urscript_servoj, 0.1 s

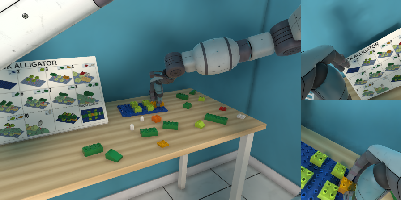R joints 57 35 -79 89 15 -64 82, 726 -135 773, 7 1 -100, 97 -22 7, 26, tips 21 36 153, 30 82 155, 6 82 154. L joints 33 53 -3 112 50 -88 20, 635 451 1130, 0 0 -100, -100 0 0, 119, tips 21 14 152, 30 -130 154, 6 -130 154. Torso joints 561. Base. Camera -151 461 1199, 78 -50 -37, -53 -85 1
servoj([1.0006, 0.6173, -1.3721, 1.5557, 0.2633, -1.1153, 1.4393]) # right
rq_move(200) # right
set_thumb([0.021, 0.036, 0.153]) # right
set_index([0.030, 0.082, 0.155]) # right
set_middle([0.006, 0.082, 0.154]) # right
servoj([0.5712, 0.9289, -0.0592, 1.9569, 0.8748, -1.5442, 0.3417]) # left
rq_move(0) # left
set_thumb([0.021, 0.014, 0.152]) # left
set_index([0.030, -0.130, 0.154]) # left
set_middle([0.006, -0.130, 0.154]) # left
set_torso([0.561])
set_base([0.000, 0.000, 0.0000])

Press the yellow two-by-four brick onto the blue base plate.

servoj([0.9994, 0.6218, -1.3678, 1.5684, 0.2551, -1.1211, 1.4436]) # right
rq_move(202) # right
set_thumb([0.021, 0.035, 0.153]) # right
set_index([0.030, 0.081, 0.155]) # right
set_middle([0.007, 0.082, 0.154]) # right
servoj([0.5758, 0.9319, -0.0538, 1.9627, 0.8783, -1.5470, 0.3437]) # left
